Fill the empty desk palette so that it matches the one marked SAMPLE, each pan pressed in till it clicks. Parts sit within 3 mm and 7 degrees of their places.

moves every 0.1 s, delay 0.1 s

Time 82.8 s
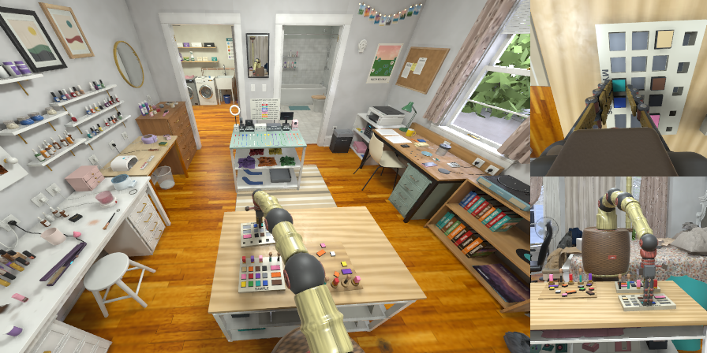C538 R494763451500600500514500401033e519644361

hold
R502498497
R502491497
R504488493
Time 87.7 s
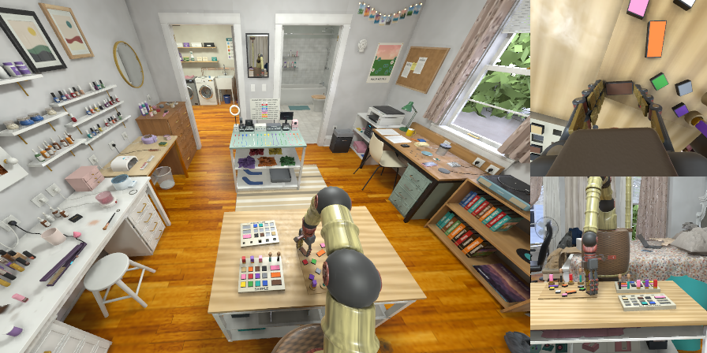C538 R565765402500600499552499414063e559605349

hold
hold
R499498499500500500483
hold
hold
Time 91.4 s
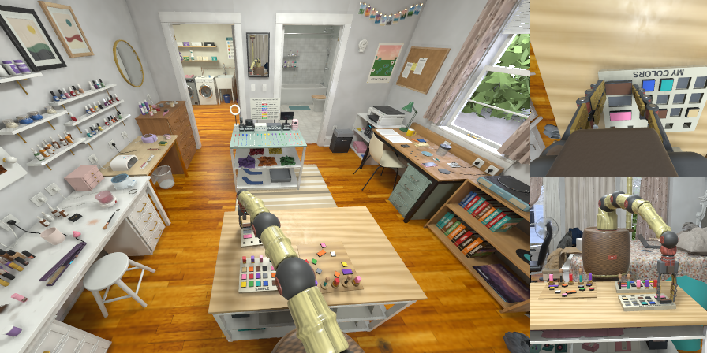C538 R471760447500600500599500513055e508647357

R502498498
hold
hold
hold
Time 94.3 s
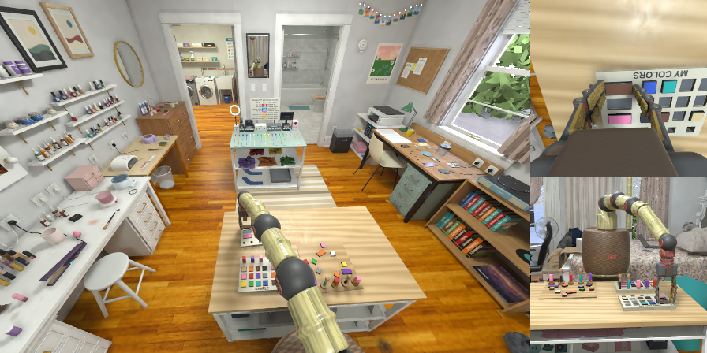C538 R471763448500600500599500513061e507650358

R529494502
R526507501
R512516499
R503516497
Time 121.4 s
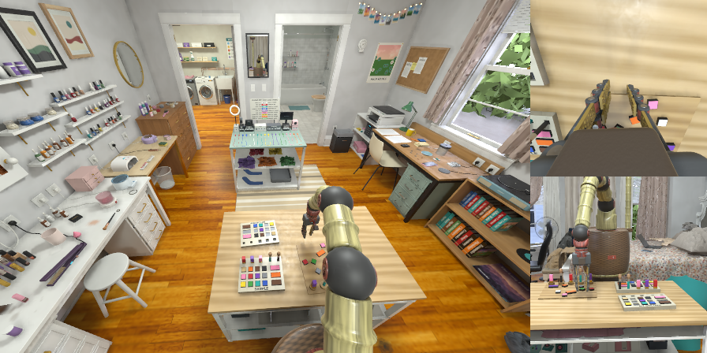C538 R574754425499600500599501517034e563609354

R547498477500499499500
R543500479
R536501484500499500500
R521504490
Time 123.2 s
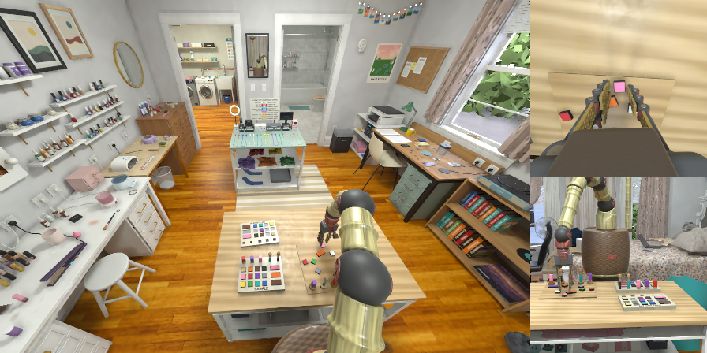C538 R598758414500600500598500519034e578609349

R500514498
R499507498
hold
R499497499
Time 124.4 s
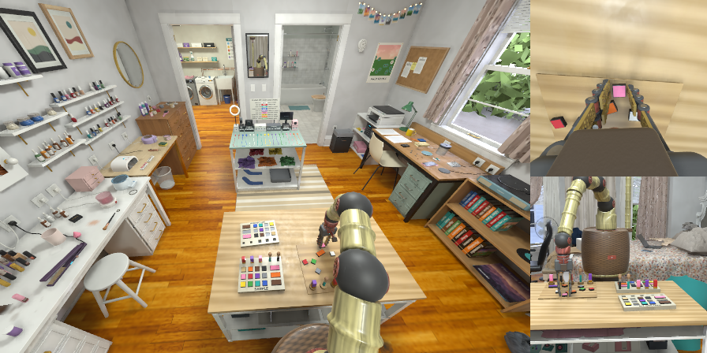C538 R598765414500600500598500520034e579613351

hold
hold
hold
R499493499
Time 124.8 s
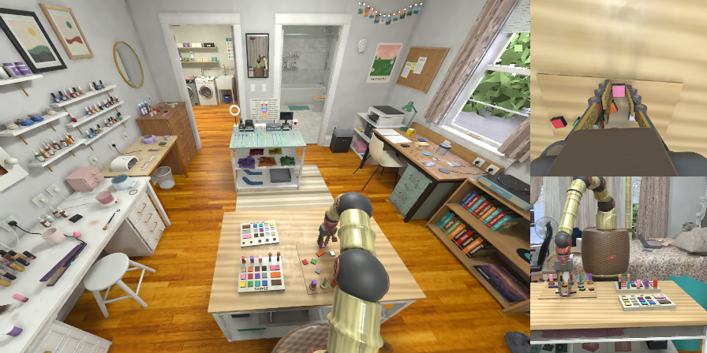C538 R598765414500600500598500520027e579613351

R497483499
R488476504
R471478510500501499500
R456486515
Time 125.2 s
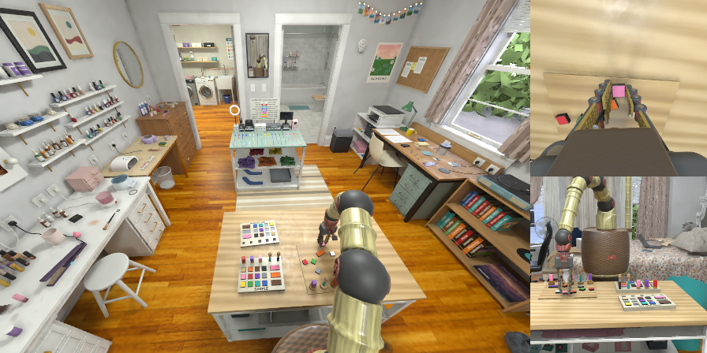C538 R597760414500600501598500520027e577609350

R449492518500501500500
R448496519500501501500
R448498519500501501500
R448498519500501500500
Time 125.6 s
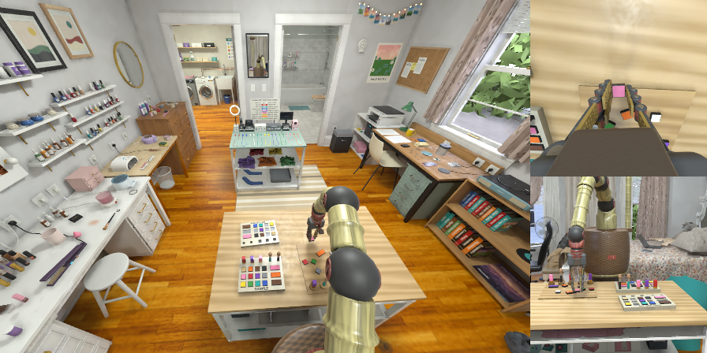C538 R578757421500600500598500518027e566608353

R447497518500501500500
R446498518
R447497519501501501500
R447499519501502501500
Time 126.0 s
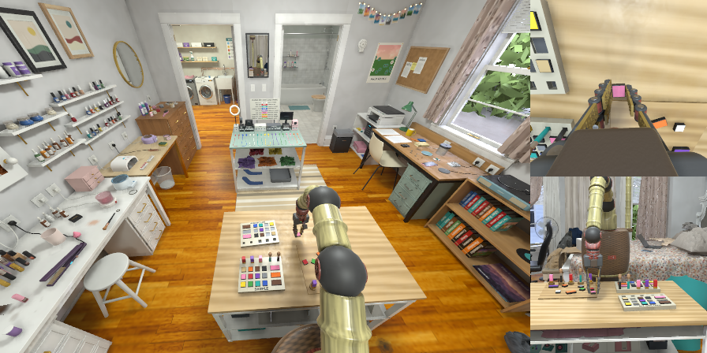C538 R557756429501600499599499517027e553611356

R447498519
R447499518
R447499519501501500500
R451501517
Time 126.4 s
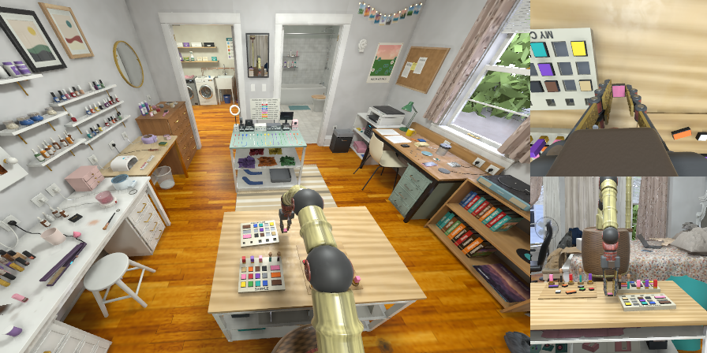C538 R535756437500600500599500515027e541617359

R458503515
R471506509500501501500
R486507504
R498505500
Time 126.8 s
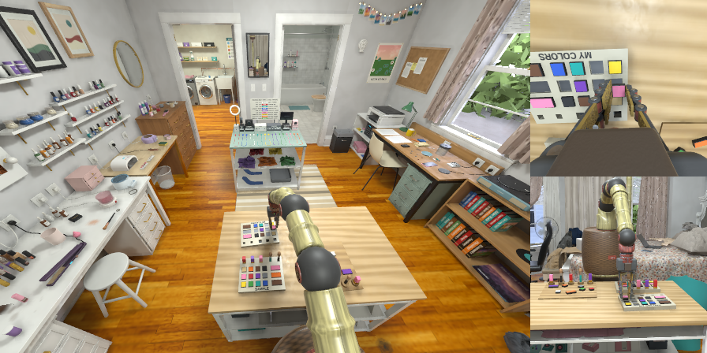C538 R518758444501600499599499514027e532625360

hold
hold
R500498499
hold
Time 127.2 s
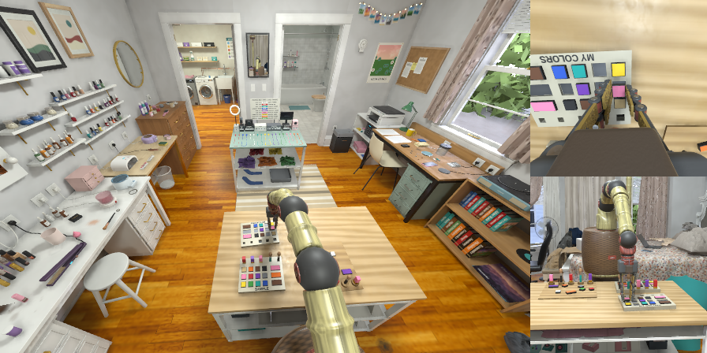C538 R517760444500600500599500513027e531627361

hold
R501498499
R502498500
hold
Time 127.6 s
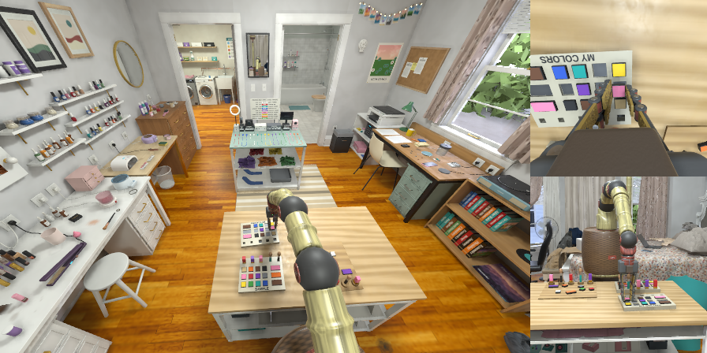C538 R517760444500600500599500513027e531627361

hold
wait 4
R501500499
R501502499
R501504499
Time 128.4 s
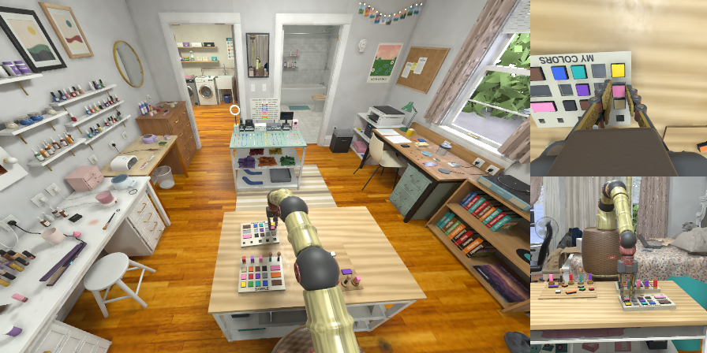C538 R517760444500600500599500513027e531628361

R501505499
R501505498
R500504498
hold
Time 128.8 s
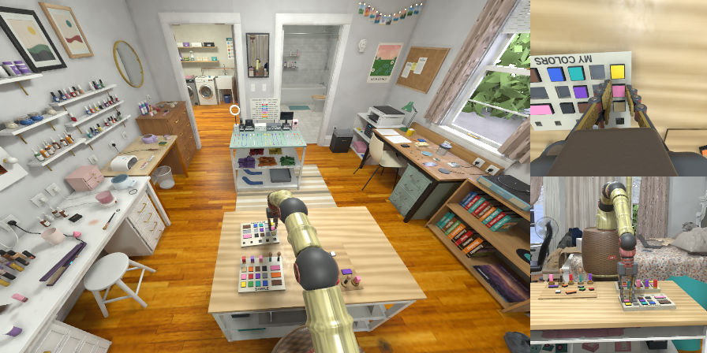C538 R518763444500600500599500513027e531630361

hold
R500502498500500500510
R500502498500500500507
hold
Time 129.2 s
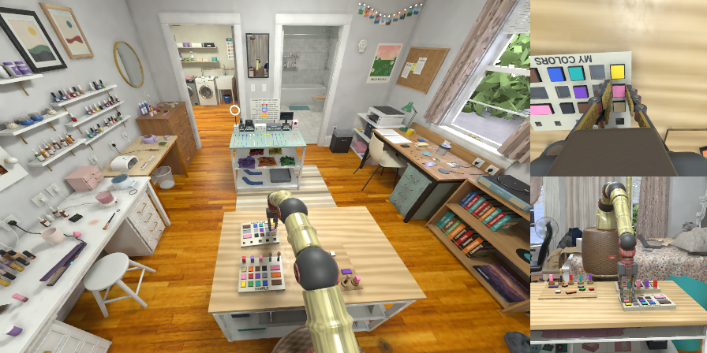C538 R517763445500600500599500513027e531630362

hold
hold
hold
hold
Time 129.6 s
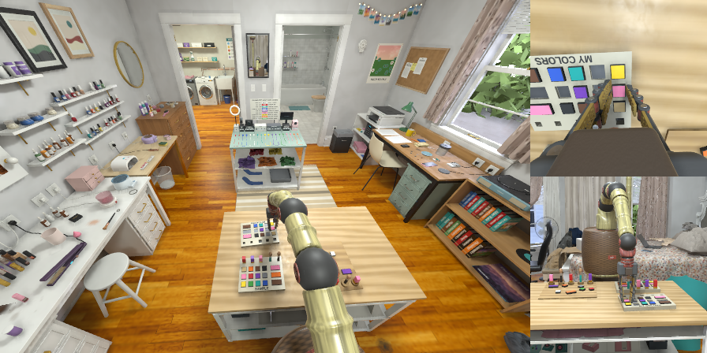C538 R517763445500600500599500513033e531630362

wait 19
R501502498
hold
hold
hold
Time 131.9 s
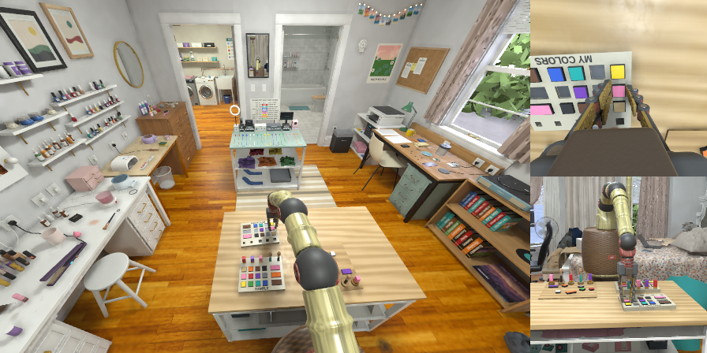C538 R517763445500600500599500513033e531630362

hold
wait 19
R500501498
R500495498
R499489498
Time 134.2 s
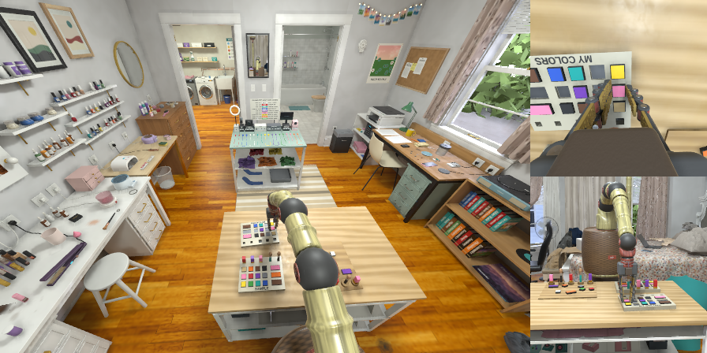C538 R517763445500600500599500513033e531630362

R491489496
R484495493
R486508493
R494517497
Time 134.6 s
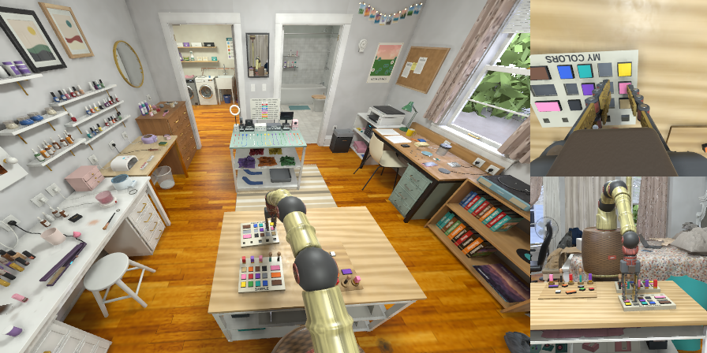C538 R514760443500600500599500513034e529627360

R500515498
R500515499
hold
hold
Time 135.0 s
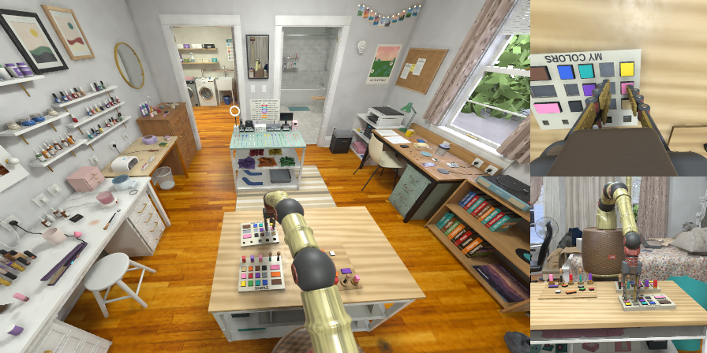C537 R512762446502600500599498513035e527631363

R500499497
R503485494500499502500
R517478483500495502500
R533474472501491502500
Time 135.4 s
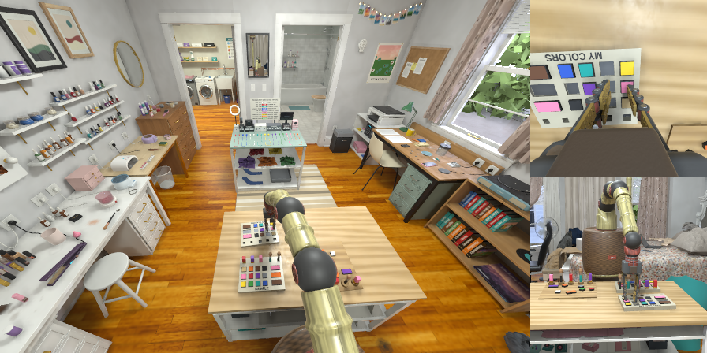C538 R514760442502600500599498514034e528628360

R545482462500490502500
R546490462499489501500
R545498464499489500500
R543500466499489500500
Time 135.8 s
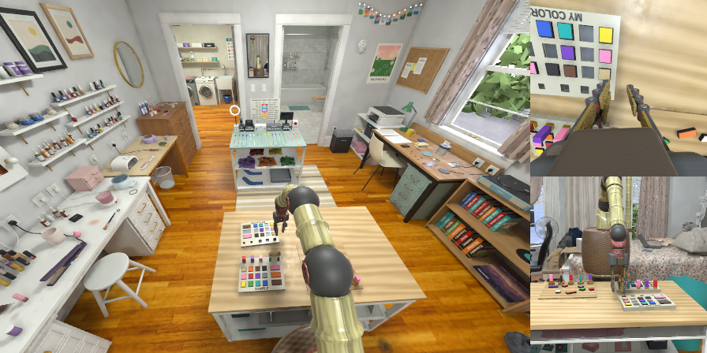C538 R530754429500600501596500528034e536611356

R543500465499490500500
R543498465499490500500
R544498464500489499500
R544498463500489499500
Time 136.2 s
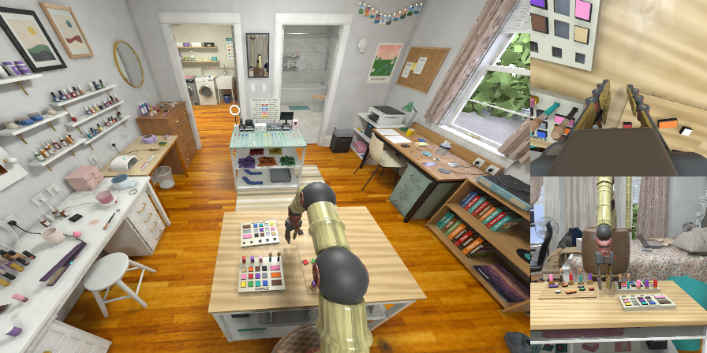C538 R546754416499600500592500540034e547602351

R543498463499489500500
R543498464499490500500
R543499464499490499500
R543498465500489499500
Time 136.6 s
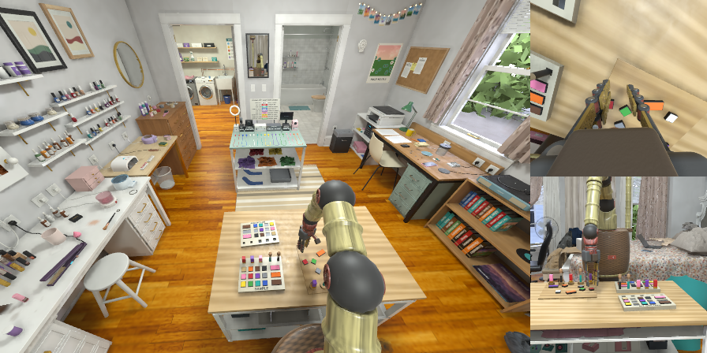C538 R566755401499600500583500555034e558596347

R543498464500489499500
R543498464500489500500
R542499463499490500500
R542498464499490499500
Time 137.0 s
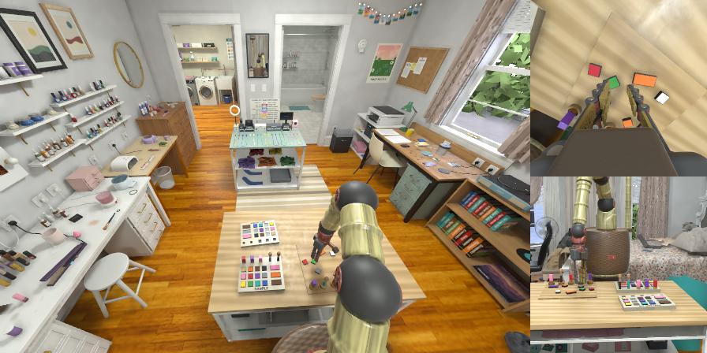C538 R584754387499600501573500568034e570592341

R543498465500490499500
R542499465500489499500
R538501468500489499500
R530502474499490499500
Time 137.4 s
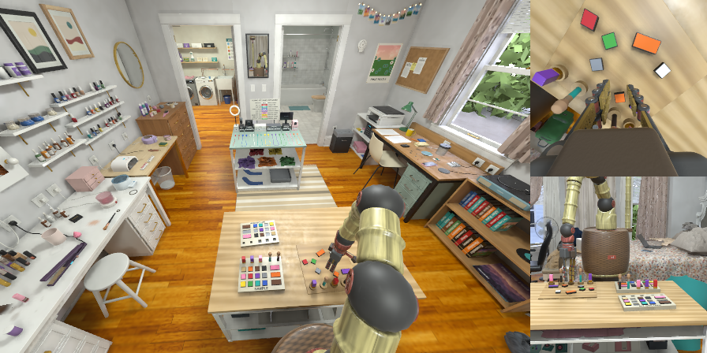C538 R601755373500600501563500578034e582590334

R518504484499494499500
R507505493
R500503499
R498500500500500500500
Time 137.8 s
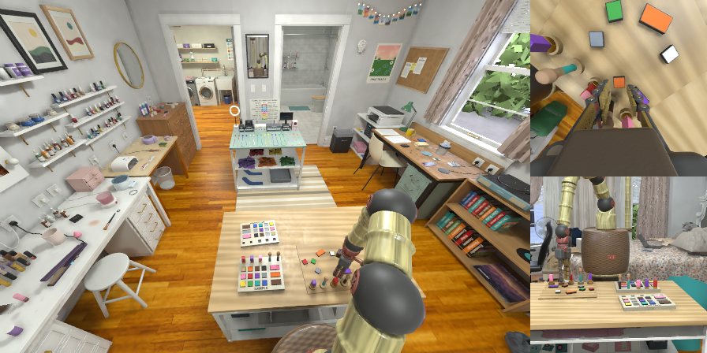C538 R607757367500600500557500582034e588592332

hold
hold
R499506500
R498514502
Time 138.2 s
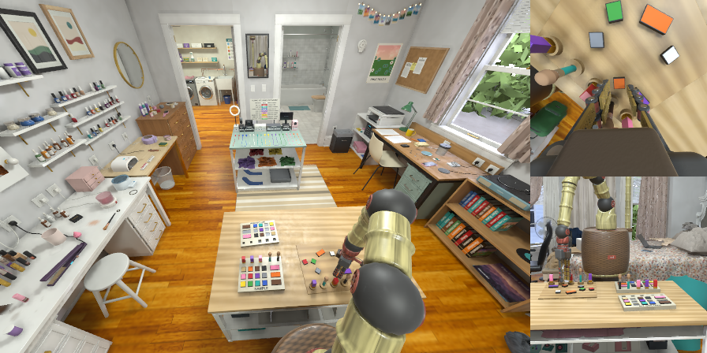C538 R607757367500600500557500582034e589592332

R498519501
R499516500
R499508499
hold
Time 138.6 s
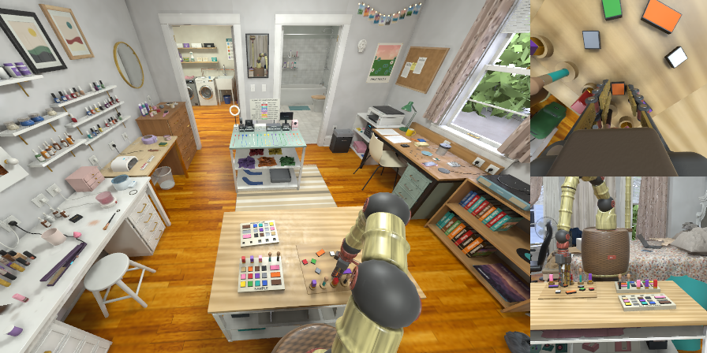C538 R607765368500600499557501582034e590598334

R499498499
hold
hold
hold
hold
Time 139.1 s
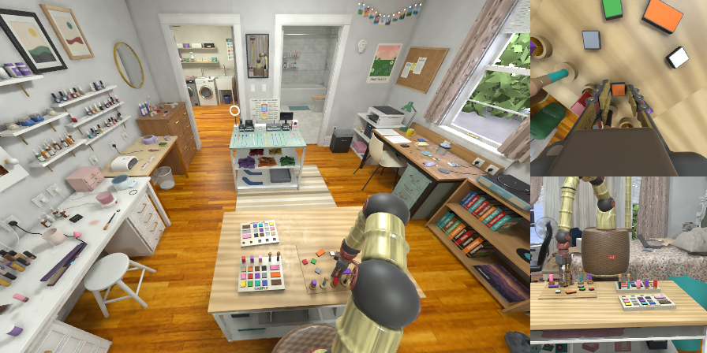C538 R607765368500600500557500582034e590599335

R499498499
hold
hold
R499498499500499500484
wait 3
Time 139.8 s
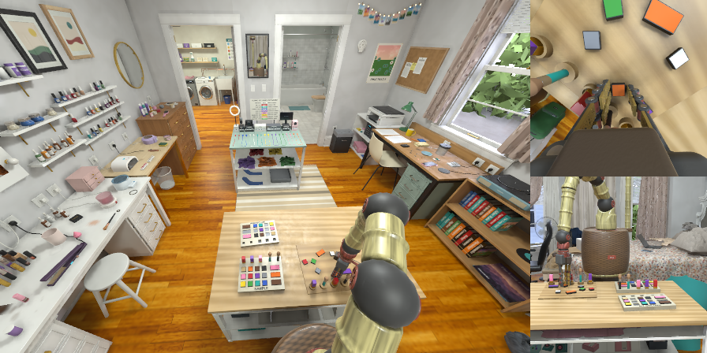C538 R607765368500600500556500583034e589598335

hold
hold
hold
hold
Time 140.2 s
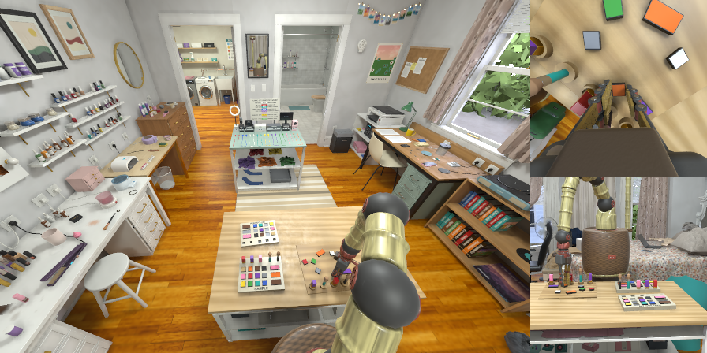C538 R607765368500600500556500583027e589598335

R499493499
R498483500
R489477506500498500500
R475478515500495500500
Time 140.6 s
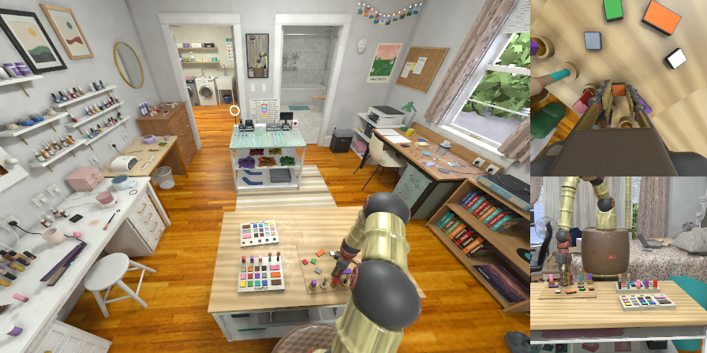C538 R606763368500600500556500583027e589596334

R462486523500492500500
R455492528500491500500
R453497529500490500500
R454498529500491500500
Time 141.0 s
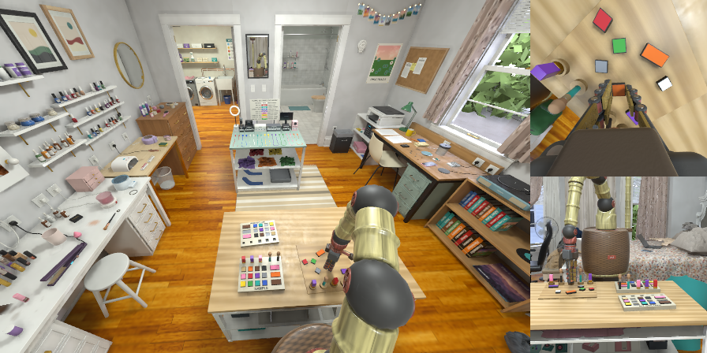C538 R593757377500600500548500588027e578592337

R454498529501491501500
R454498528501491501500
R454498528501490501500
R454499528500490501500
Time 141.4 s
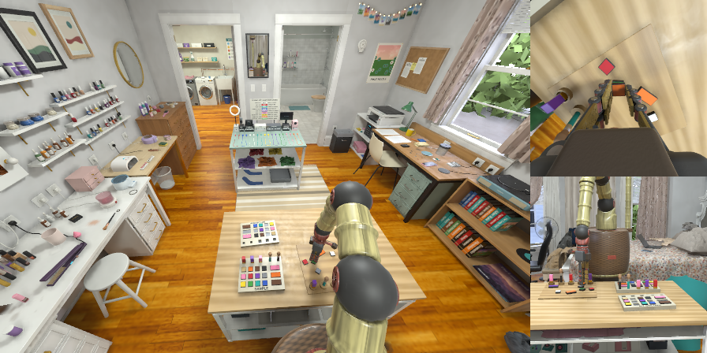C538 R575756389501600500536500593027e565594343

R454498530501491501500
R453499529501491501500
R453498528501491500500
R454498528500491500500
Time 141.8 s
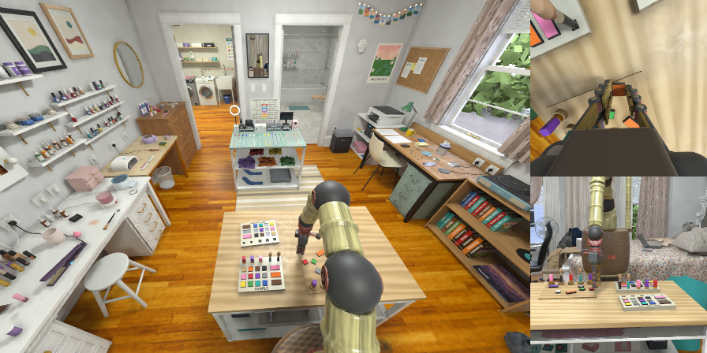C538 R556757401500600500523500597027e553597347

R454498529500491501500
R454499529501490501500
R454498529501490501500
R454498529501491501500
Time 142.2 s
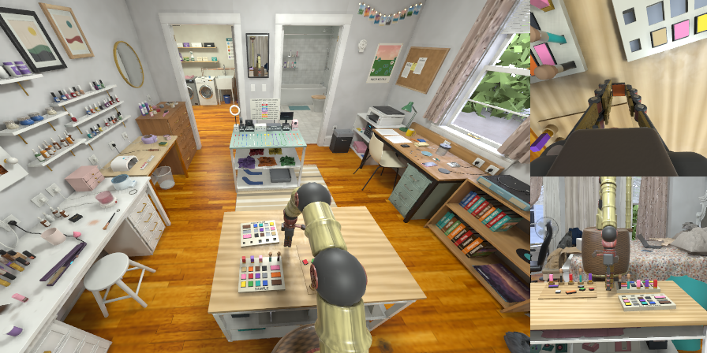C538 R537756413501600499510501599027e541603351

R455498529501491501500
R455500528501491500500
R458501526501491500500
R463503523500490501500
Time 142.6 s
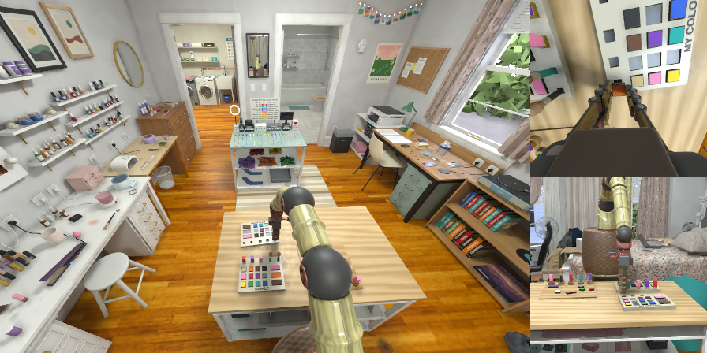C538 R519757425501600500497500600027e531610354

R474505517501492501500
R488507508
R498506501
hold
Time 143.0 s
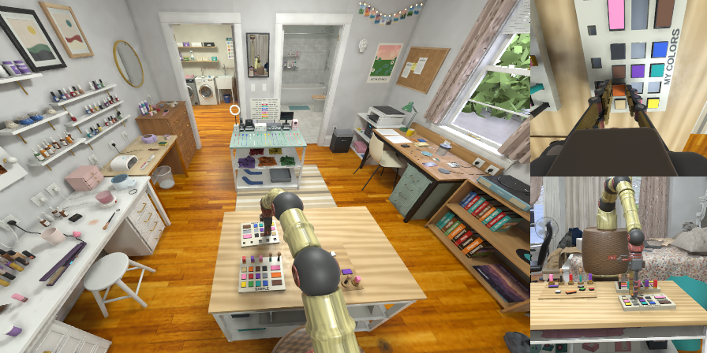C538 R508759432501600500487500599027e525618356

hold
hold
hold
hold
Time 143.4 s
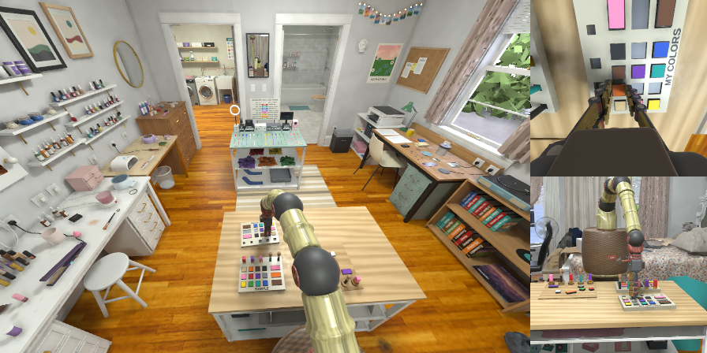C538 R507760432500600500487500599027e525619356

Re498506507
R502498498
hold
hold
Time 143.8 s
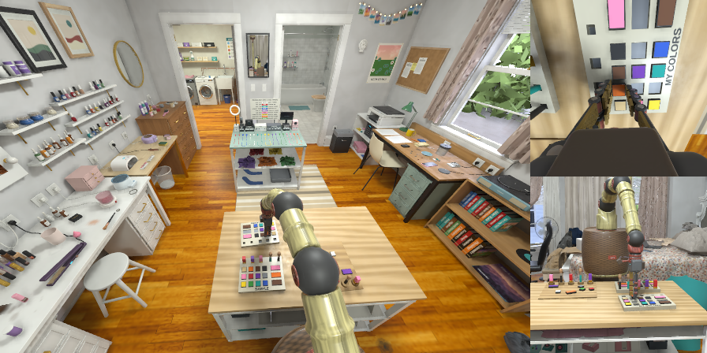C538 R508760432500600500487500599027e525618357

hold
hold
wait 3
R503499501
R505500502
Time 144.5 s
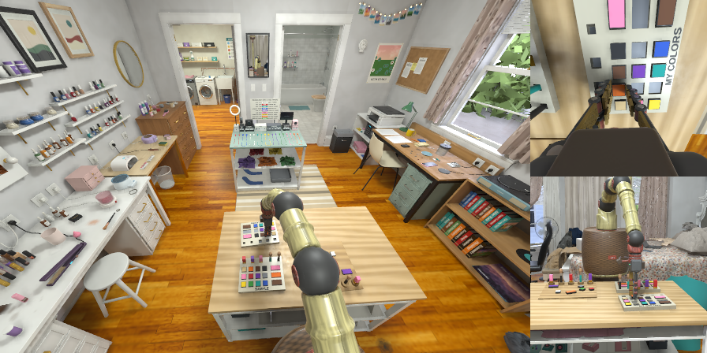C538 R508760432500600500487500599027e525618357

R505501502
R503501501
R501502499
R500504498
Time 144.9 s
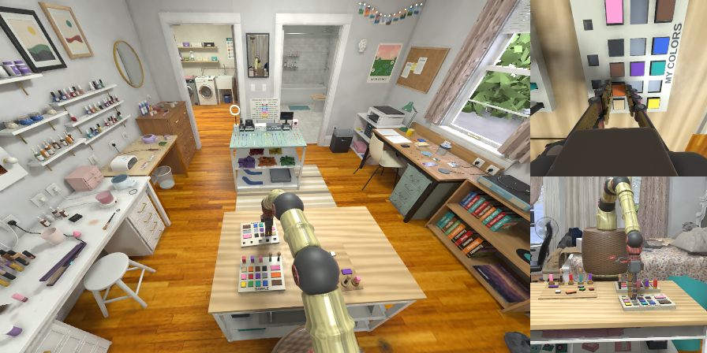C538 R509761433500600500487500599027e526620357

R500505498
R501506499
hold
R501502499
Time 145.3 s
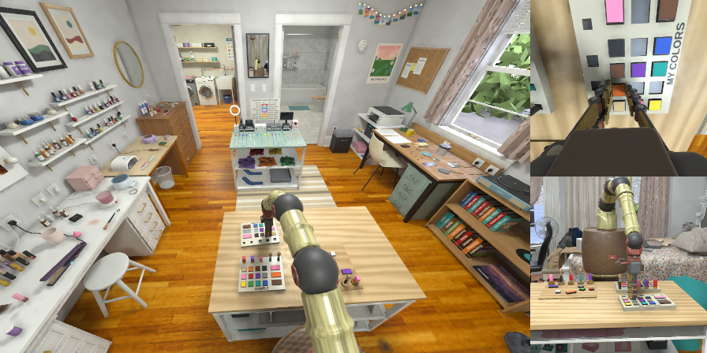C538 R509763433500600500487500599027e525621358

hold
hold
R501502499500500500510
R501502499500500500507
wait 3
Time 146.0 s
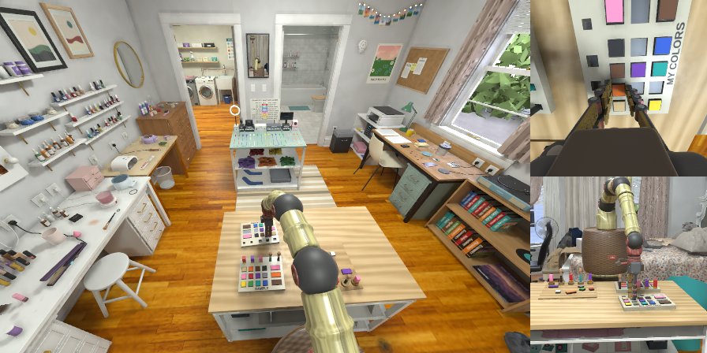C538 R509763434500600500487500599030e525622359

hold
R501498497
R501491497
R502488493
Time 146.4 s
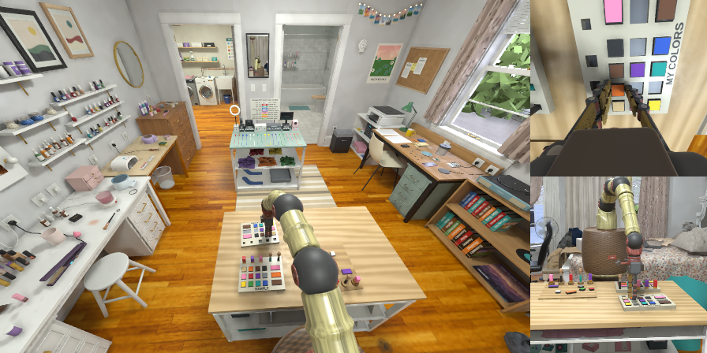C538 R509763433500600500487500599033e525622358

R504490485
R504502481
R503514488
R501517496
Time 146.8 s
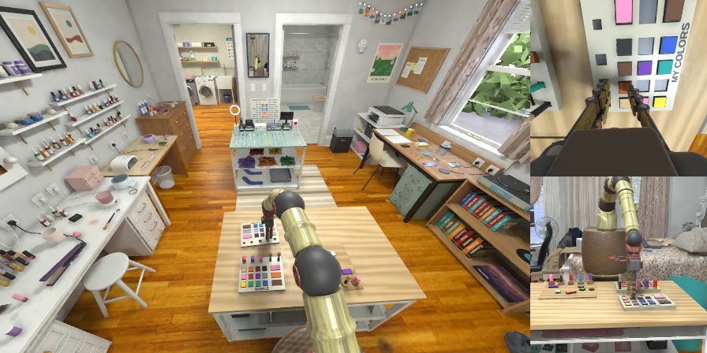C538 R510761428500600500487500599034e526616356

hold
hold
hold
R502512492
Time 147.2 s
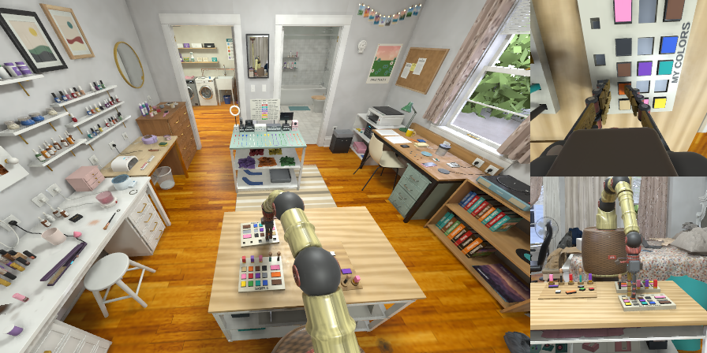C538 R509762431500600503487497599034e525618358

R503503490
R504488489
R513478483497503500500
R527473478499508500500
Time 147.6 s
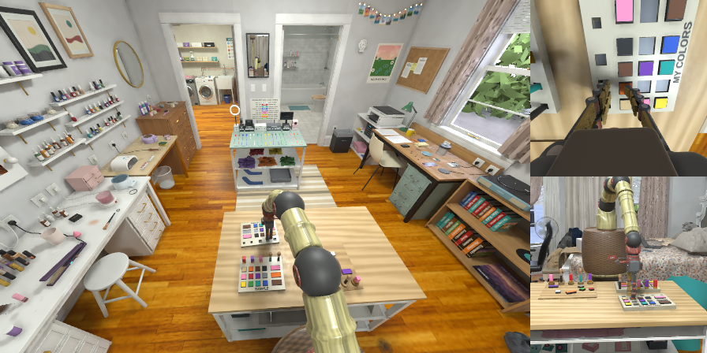C538 R510762428500600501487499599033e526616356

R540480469499512500500
R546490464499513500500
R548496464499514500500
R548499464499514500500
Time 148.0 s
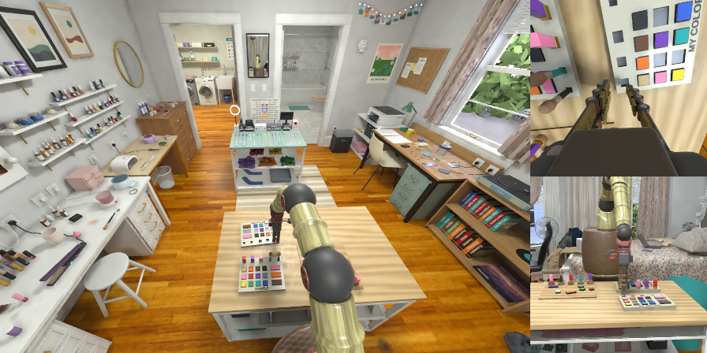C538 R524754417500600501501499600034e534603352

R547499463499513500500
R547498463499513500500
R547497463499513499500
R547498463499514499500
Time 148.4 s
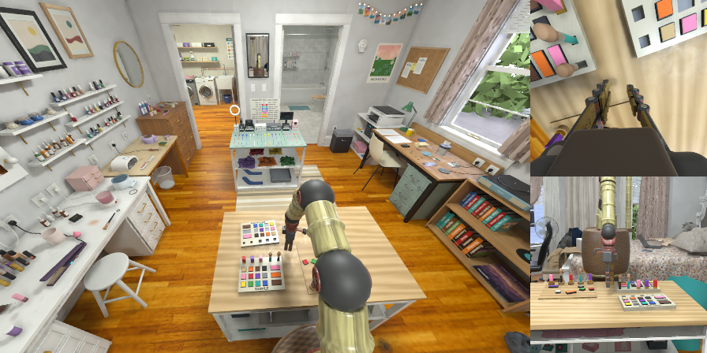C538 R543754403499600501520500598034e545596347

R546498463500514499500
R546499463500514499500
R546498463499513499500
R546499463499513500500
